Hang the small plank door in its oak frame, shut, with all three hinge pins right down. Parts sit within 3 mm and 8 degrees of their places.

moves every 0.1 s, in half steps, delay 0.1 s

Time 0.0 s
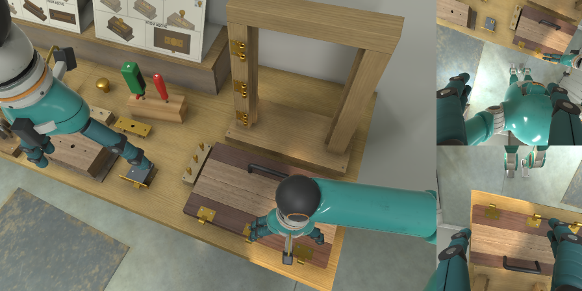C559 R524679299500600500401500513126t500425646i512574647m488574647e596631283 L450590305500600501599500487126t500575645i512426647m488426647e393568273

hold
B500502498
B500507494
B501513487
B501520481
B501526476
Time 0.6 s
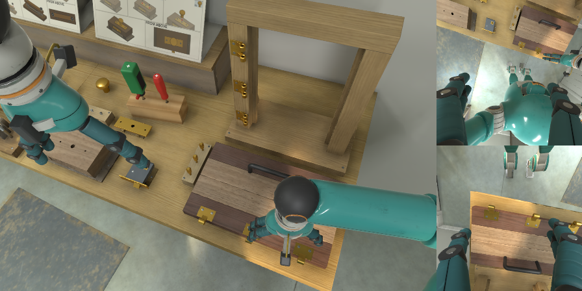C559 R522679299500600500401499516126t500425646i512574647m488574647e595631282 L450590306500600501599500485126t500575645i512426647m488426647e391568276

B501530472
B502532468
B502534466
B502534467
B502533468
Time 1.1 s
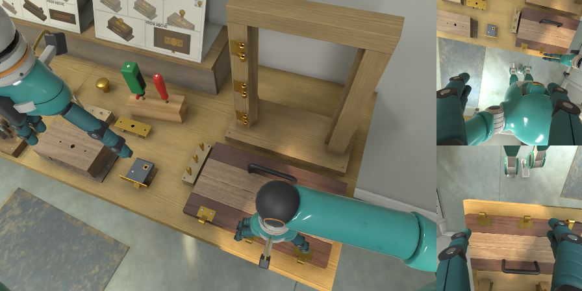C559 R515679297500600500404500527126t500425646i512574647m488574647e585631272 L443590313500600501596500473126t500575645i512426647m488426647e383568288

B502530471
B502527474
B501522479
B501516484
B500509491
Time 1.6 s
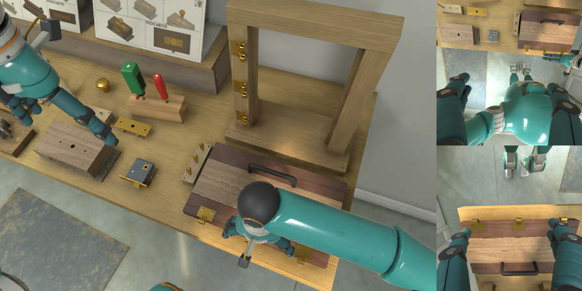C559 R508679297500600500407500536126t500425646i512574647m488574647e575631265 L438590320500600500593500464126t500575645i512426647m488426647e375568302

hold
hold
hold
hold
hold
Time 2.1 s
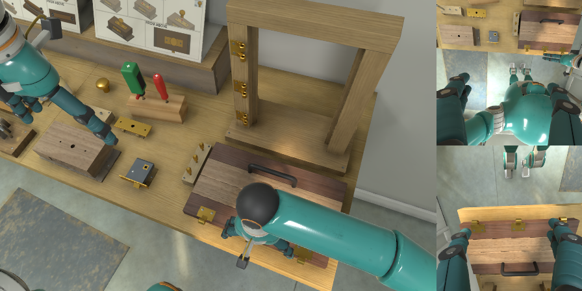C559 R508679297500600500407500537126t500425646i512574647m488574647e574631263 L438590320500600501593500463126t500575645i512426647m488426647e374568304

R511488505500504504500t500506500i500494500m500494500 L519524512498488499500t500494500i500506500m500506500e511510519
R522474509501508507500t500512500i500488500m500488500 L541548521496474500500t500488500i500512500m500512500e521516530
R527470513502510510500 L553564529494466499500t500488500i500512500m500512500e526514529
R527468513504510511500t500510499i500490499m500490499 L556566530494464499500t500490500i500511500m500511500e527508522
R529466514504510511500t500507500i500489500m500489500 L556570530492464498500t500493500i500511500m500511500e531508522
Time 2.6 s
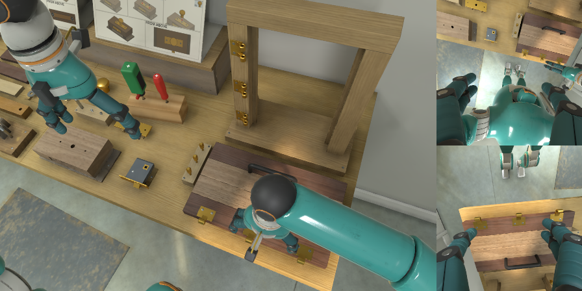C559 R512674299494600501410494542109t500436646i512562647m488562647e576629259 L446600325501600497598499482109t500564646i512438647m488438647e378570308

R530462515501510512500t500506500i500489500m500489500 L559570530493462496500t500495500i500511500m500511500
R532466516501512512500t500505500i500488500m500488500 L558572531495462497500t500495500i500511500m500511500
R534462517503512513500t500506500i500491500m500491500 L557568533495462497500t500494500i500511500m500511500
R535462515503512513500t500507500i500496500m500496500 L558570531495462497500t500493500i500511500m500511500
R533462514503512513500t500508500i500497500m500497500 L558570531495462497500t500492500i500511500m500511500
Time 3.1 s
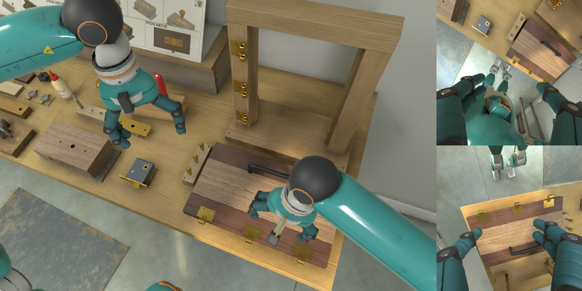C559 R520664303483598505416483551085t500445646i512547647m488547647e580626250 L462619333504600492598497517084t500555646i512453647m488453647e388573315

R532462516503512513500t500501500i500497500m500497500 L558570531494462499500t500491500i500512500m500512500e546516519
R532464516503510513500t500510500i500488499m500488499 L556570530492462498500t500491500i500512500m500512500e549518518
R532462516501510512500t500503500i500499500m500499500 L558570531493462496500t500491500i500511500m500511500
R532462516501512512500t500504500i500498500m500498500 L555572532495462497500t500491500i500505500m500505500
R530462515503512513500i500505500m500505500 L556568530495464497500t500489500i500504500m500504500
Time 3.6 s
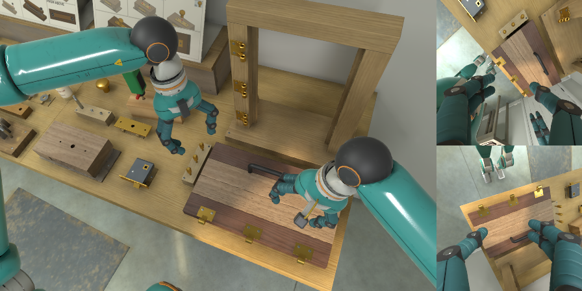C559 R529654308473596508424473560069t500454646i512541646m488541646e582624245 L478639341509599487586498551056t500542646i512469647m488469647e401579321

R531464513503512513500 L556570530495464497500t500488500
R533464514503512513500 L558572531495462497500t500497499i500505499m500505499
R532464516504512511500 L558570531494462499500t500488497i500511497m500511497
R529466514502510510500 L558570531494462499500t500497500i500500499m500500499
R527468513502510510500 L556570530495464497500i500497500m500497500
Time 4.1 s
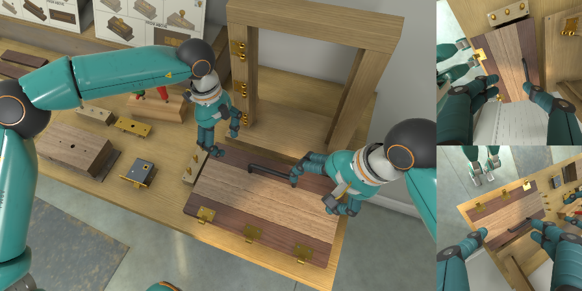C559 R537644312463592514435464567073t500454646i512544646m488544646e583623241 L493658350515598486563502577035t500529645i512477645m488477645e416589327

R525470513502510510500 L557572529495464497500e559548507
R523472512502508510500e499492497 L556576526495464497500t500501500i500497501m500497501
R520478510501506507500e498490499 L546574516496474498500
R518480509502506505500 L530570506498486499500
R516482508502506505500 L517562497
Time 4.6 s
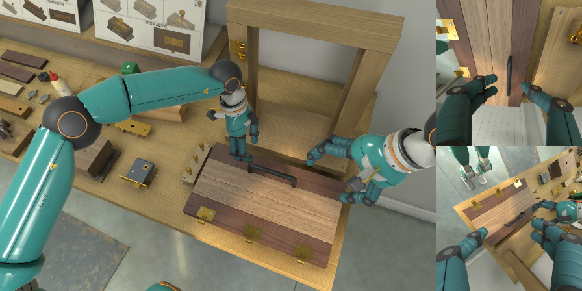C559 R543636316457588518444458571073t500454646i512544646m488544646e582621241 L507678356520597486539505592040t500529645i512472646m488472646e431603329

R514482507502506505500 L512548495501498498500
R507490504 L506528496
hold
R500500500
hold
L501502498t500497500i500503500m500503500
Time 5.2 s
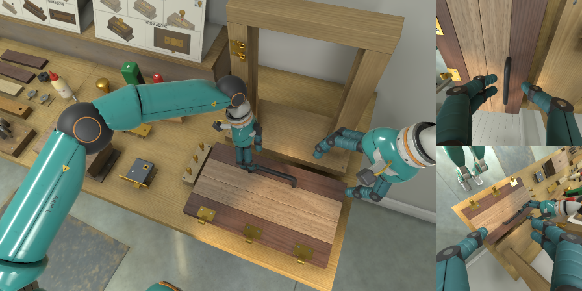C559 R545633317455587521447456572073t500454646i512544646m488544646e582620241 L509686356521597486537505593040t500529645i512472646m488472646e433609330

L504516493t500495499i500504499m500504499
L506532487t500497500i500503500m500503500
L508540488t500495500i500504500m500504500
L509540491500502500500i500504501m500504501
L508540493t500496500i500504500m500504500
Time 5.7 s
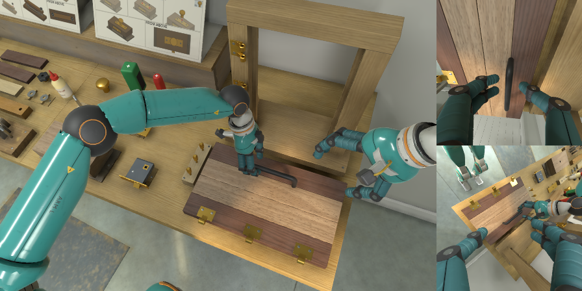C559 R546633317455587521447456572073t500454646i512544646m488544646e582620241 L510692354521597486537505593032t500525645i512475646m488475646e435611330

L508538493t500496500i500505500m500505500
L507532495t500494499i500505499m500505499
L506524496t500498500i500503500m500503500
L503516499t500494498i500505499m500505499
Lt500501501i500500501m500500501
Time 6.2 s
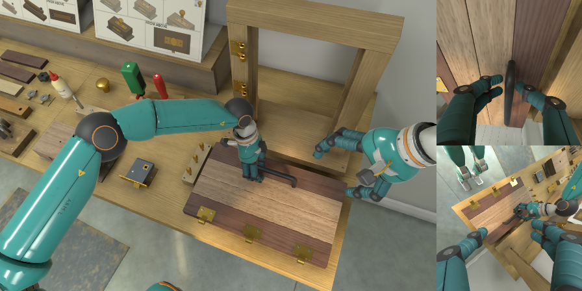C559 R546633317455587521447456572073t500454646i512544646m488544646e582620241 L513702352521597486538505592019t500518645i512482646m488482646e437616330

Lt500502501
Lt500499501i500503500m500503500
Lt500496500i500505500m500505500
Lt500495500i500506500m500506500
Lt500495500i500505500m500505500
Lt500496500i500505500m500505500
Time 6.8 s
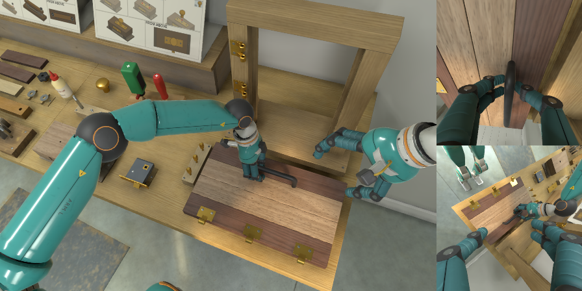C559 R546633317455587521447456572073t500454646i512544646m488544646e582620241 L513702352521597486538505592011t500515645i512486647m488486647e438617330

Lt500495500i500505500m500505500
Lt500496500i500505500m500505500
Lt500496500i500505500m500505500
Lt500496500i500504500m500504500
Lt500493497i500506497m500506497
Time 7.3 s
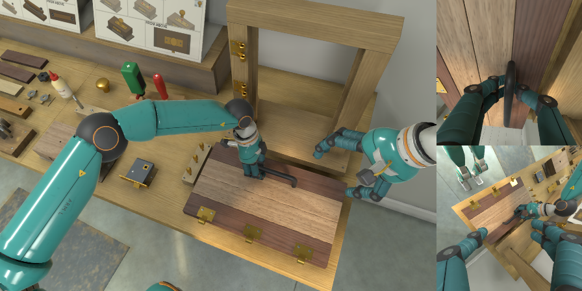C559 R546633317455587521447456572073t500454646i512544646m488544646e582620241 L513702352521597486538505592000t500508645i512494647m488494647e438617330

Lt500483491i500514493m500514493
Lt500474483i500522488m500522488
Lt500479488i500517492m500517492
L499496497t500479487i500516491m500517491
R500498500500502500500 L497486496502500501500t500475483i500519488m500520488
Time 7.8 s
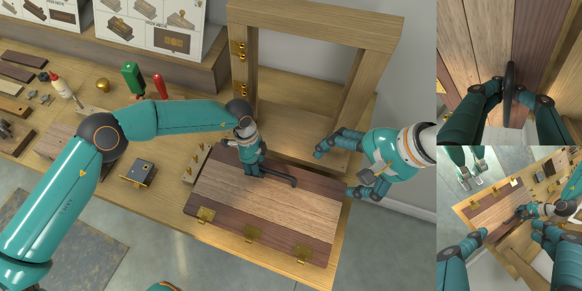C559 R546633317455587521447456572073t500454646i512544646m488544646e582620241 L513702352521597486538505592000t500503643i512500645m488499645e438617330

L498476495504500500500
L496460489512500495500
L496450487521498488500
L493450483529498488500
L491450482530500488500i500519489
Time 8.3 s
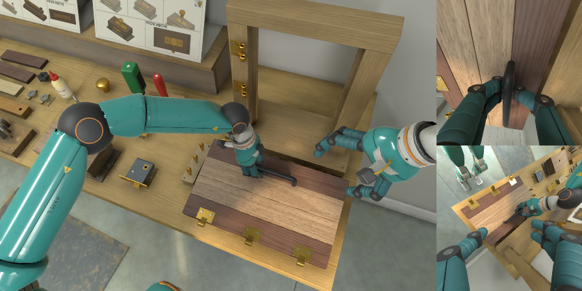C559 R546633317455587521448456573073t500454646i512544646m488544646e582620241 L512695350525597497538493592000t500502643i512500644m488499645e434608329

Re499500502 L489450481529500488500e497410449
L489452481530498486500e507412437
L491454482531498487500m500522487e516422428
L492454480530500486500e521430419
L494450486530500486500e531436403
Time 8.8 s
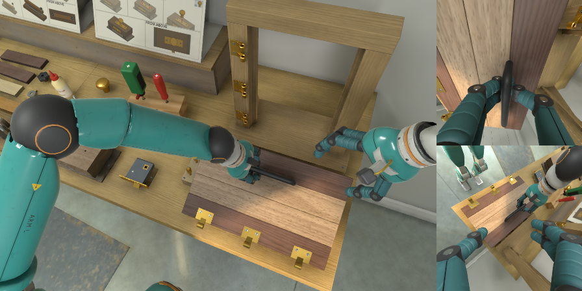C559 R546633317455587521448456573073t500454646i512544646m488544646e582620241 L509685345536590524535463586000t500501643i512500644m488497646e435585314

L496448491529498488500e537448395
L494456495522498491500m500524486e522468426
L494468495514498494500e501484471
L496472498510498494500e484490501
L498472499510498494500
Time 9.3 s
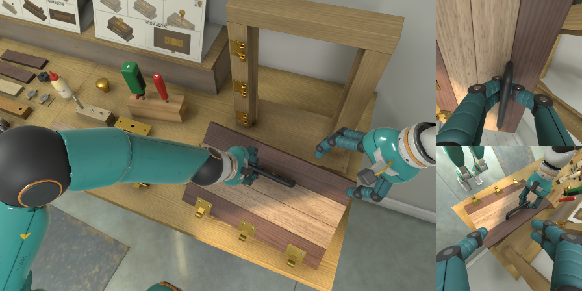C559 R546633317455587521448456573073t500454646i512544646m488544646e582620241 L509676343542581541532444576000t500500642i512500644m488495646e442573293

L495480497510498494500
L500462496513500496500e476490512
L503438495518500504500e490480475
R498502499 L504422491522500513500e494472454
R496506498 L506420487521500521500e489480472
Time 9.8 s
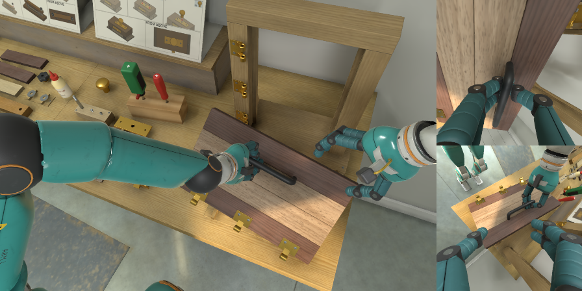C559 R546633317455587521448456573073t500454646i512544646m488544646e582620241 L509666344542574553532433567000t500499642i512500644m488494646e436570295

R496508500 L509422487516500526500e481490502
R494514504 L511420487513500527500e480500521
R493518505 L511426487511500528500e489510530
R493518505 L515424488511502528500e500514527
R494518504 L513428487510502525500e509514518
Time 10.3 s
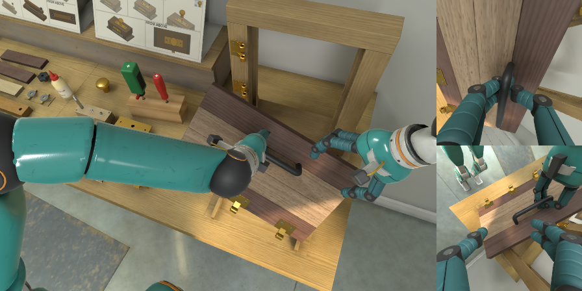C559 R545636318455587521448456573073t500454646i512544646m488544646e582621242 L512650342526573563547433557000t500498641i512500644m488495646e433568294

R494518504 L513436488509500522500e519516512
R495514502 L510446489508500520500i500520488e520516510
R495510502 L508454493505500516500e516514508
R497508501 L504468496504500511500m500523487e514512507
R498502499 Le505504503
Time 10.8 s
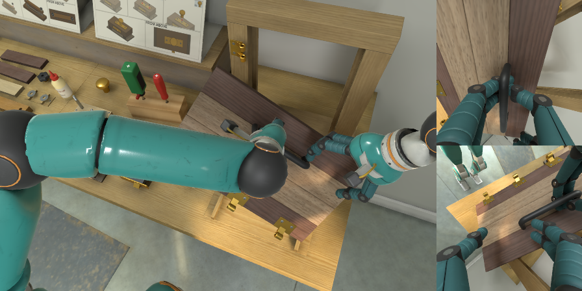C559 R543641320455587521448456573073t500454646i512544646m488544646e583623242 L515635340511571570561440552000t500498641i512500644m488497646e436572298

hold
L498490495m500523486
hold
hold
hold
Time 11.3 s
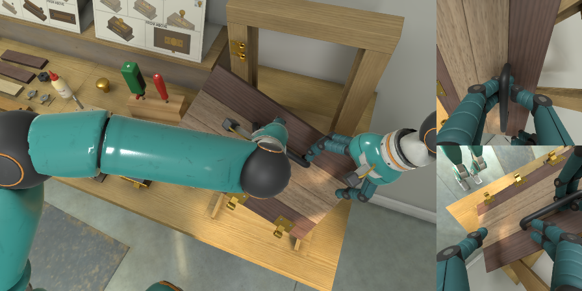C559 R543641320455587521448456573073t500454646i512544646m488544646e583623242 L515635340510571570562440551000t500498641i512500644m488497646e437573298

R499500497 Lm500523487
R497498496
hold
R499498497
hold
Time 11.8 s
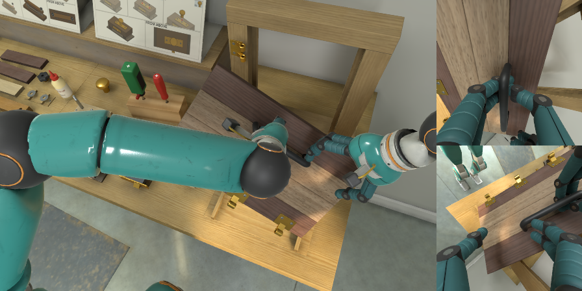C559 R543641319455587521448456573073t500454646i512544646m488544646e583623242 L515635340510571570562440551000t500498641i512500644m488497646e437573298

R499500497
R490504497498502499500
R482508496496502498500
R481512497
R487514500497502501500
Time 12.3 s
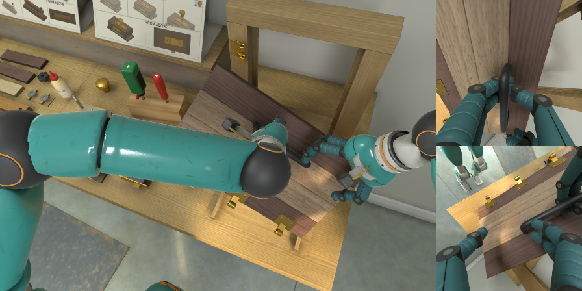C559 R541642319456588520448457574073t500454646i512544646m488544646e583623242 L515635340510571570562440551000t500498641i512500644m488497646e437573298

R488514501
R490514502 L500490496499500502500
R493514501503504504500 L501490498502504505500
R494514499507508508500 L504488500504508509500e509510509
R495514497510512512500 L509488500507512513500e510516516
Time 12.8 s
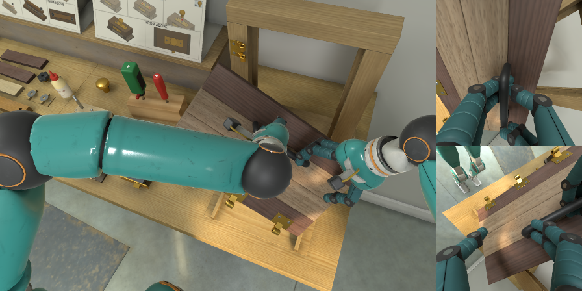C559 R538646320455587522451456575073t500454646i512544646m488545646e583625242 L516635340510570571564441549000t500498641i512500644m488497646e438573298

R495518497510514516500i500501501 L513488500508516515500e513520518
R492520498512516517500 L513486500511518519500e513518513
R491522500512518517500i500503501 L513486500511518519500e515514505
R489520499512518517500m500499501 L515486501512518517500e514506494
R488522501511518519500 L516488499512518517500e516504490
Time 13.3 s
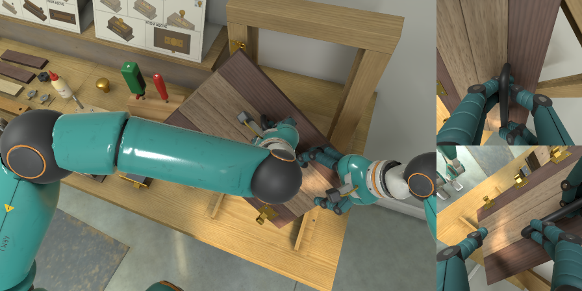C559 R537651320447576537470442575073t500454646i512543647m488546646e586628230 L519634342510564576579448533000t500498641i512499644m488497646e440578302

R487520503511516519500i500504500 L517486497511518519500e515502488
R488520505512516517500 L515486496511518519500e513500487
R486522506512518517500i500505500m500497500 L515488496511518519500e515502488
R485518508512518517500i500506500 L516486495512518517500e512502490
R487522509512516517500m500496500 L517488493513518518500e513502487
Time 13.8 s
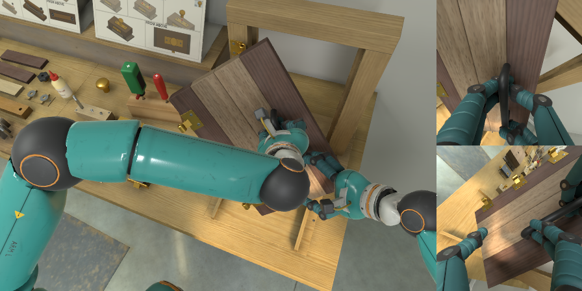C559 R534655321443561555493430571073t500454646i512542647m488547647e587629219 L524634344512557581590460515000t500498641i512499645m488497646e444579300

R486526511514514516500i500507500 L518494491514518516500e517502484
R487530516515514514500i500508500 L520498492517516515500e517504484
R487532518518514513500m500495500 L518500491519516516500e521504481
R488534519518514513500i500510500 L517504488519516516500e518504482
R488532519516514513500 L518502487518516513500e518504482
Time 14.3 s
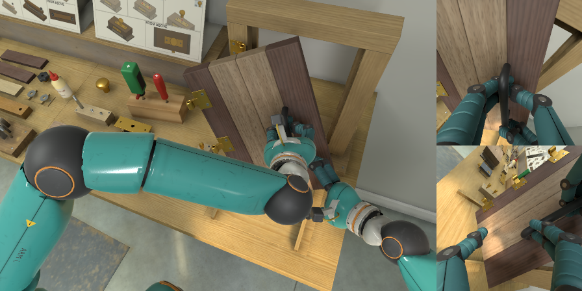C559 R532662325444542571514420558073t500454646i512542646m488547647e587632212 L528636345517546587596473496000t500498641i512499645m488497646e448581298

R489532521516514513500i500511500m500494500 L518504487518514513500e519514494
R488532523519512512500 L518506487520514514500e520520501
R491534527519512512500i500512501m500493500 L518510487520514514500m500524486e521518495
R492534530520510510500m500492500 L519512485521516513500e521512486
R494532530518510509500i500513501 L519512485521514513500e523512480
